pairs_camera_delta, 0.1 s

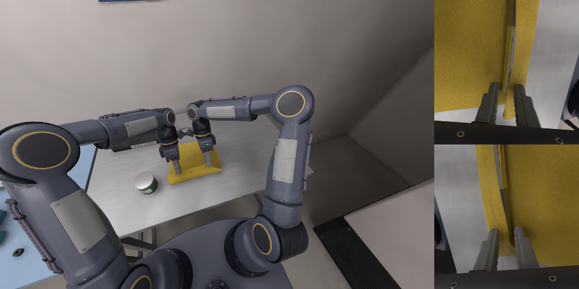R -40 74 634, 13 90 43, -27 -38 88, 19. L -164 105 610, 13 89 43, 28 39 -88, 19. Base. Camera 579, 0 -64 -77

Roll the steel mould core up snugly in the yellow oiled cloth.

R: position x=-1 y=-8 z=-7 rotation rx=+5.5 ry=-1.5 rz=+1.2 grip=+18 | L: position x=+1 y=-8 z=-6 rotation rx=+5.6 ry=-1.4 rz=+1.2 grip=+18 | base forward=+0 left=+0 turn_left=+0.0
